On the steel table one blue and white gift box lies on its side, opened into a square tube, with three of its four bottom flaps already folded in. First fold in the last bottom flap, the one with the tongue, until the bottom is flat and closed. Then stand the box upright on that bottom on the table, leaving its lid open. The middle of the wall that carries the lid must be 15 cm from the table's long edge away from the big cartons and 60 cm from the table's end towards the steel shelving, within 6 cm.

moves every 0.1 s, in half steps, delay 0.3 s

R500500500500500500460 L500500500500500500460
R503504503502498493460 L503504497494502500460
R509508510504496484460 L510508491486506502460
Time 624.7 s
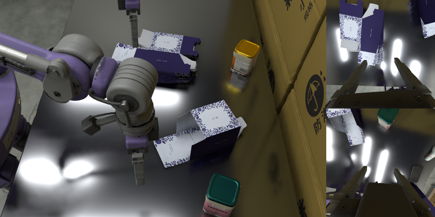C551 R490659342500600500509500400080e391575368 L481668459500600500509500400080e382574458

R518518524505494475460 L522518483478508502460
R526530538507492469472 L534530475471510502460
R534540550509490466500 L545540468468510503460
R539544555509490466500 L554546463468510503467
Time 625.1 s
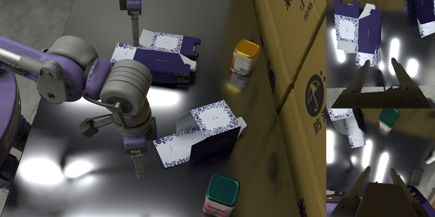C551 R491661344508600502511501401050e389574368 L482669457499600493506493400055e384575458

R542548558509490466500 L559550459468512503500
R545550560509490466500 L559550459468512503500
R547548559509490466500 L558550462468512503500
R548548557508490464500 L558550462468512503500
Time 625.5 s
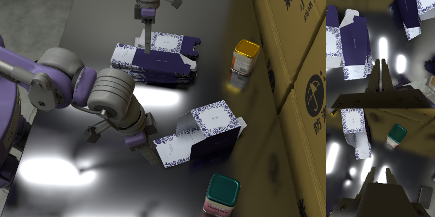C551 R498669354531595509519503402030e385573369 L493678450495595471499471404000e397580460

R549546552508490464500 L556546463468510503500
R549542546509490466500 L552544464468510503500
R545534539509490466500 L545538468468510503500
R540526530509490466500 L536528473468512503500
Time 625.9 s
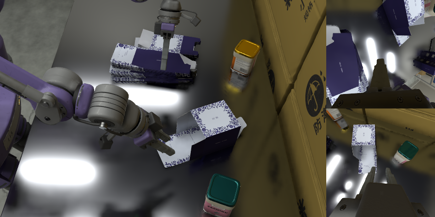C551 R509680367554583517527503404030e389574369 L505689442489586449492448415000e416592463

R530516518508490471500 L525518480471510502500
R519510509507492475500 L515510487476508503500
R509504503505496482500 L507504494484504503500
L503502497
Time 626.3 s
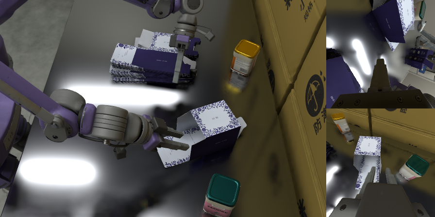C551 R518687375571565527535501406030e401578368 L514696435482571432487430430000e430609465

hold
hold
R502502501
R510508505
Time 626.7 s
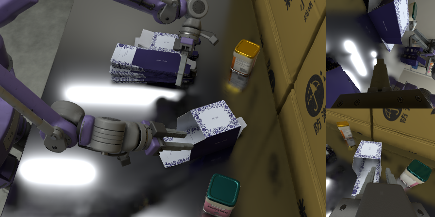C551 R520688375576557530537500407030e407581367 L515697434479564426487423437000e435616467

R522518510
R538530516
R552540522
R559546524
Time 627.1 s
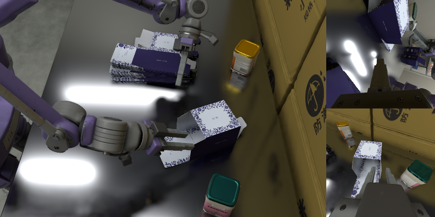C551 R521689376576557530537500407030e408581367 L515697434479564426487423437000e435616467

R559546524
R557542523
R550538521
R538528514
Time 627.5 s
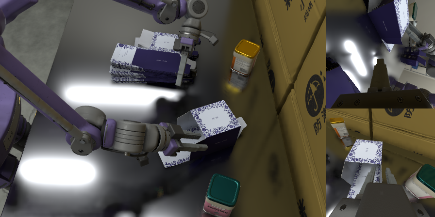C551 R532698381576557530537500407030e419588367 L515697434479564426487423437000e435616467

R524516510
R509506503
hold
hold
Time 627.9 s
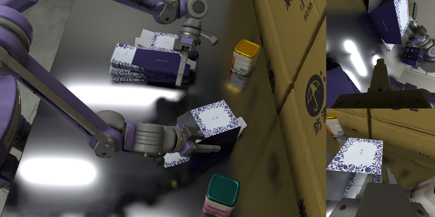C551 R542705384576557531537500407030e429597368 L515697434479564426487423437000e435616467

R500500500
R500500500500500500470
hold
hold
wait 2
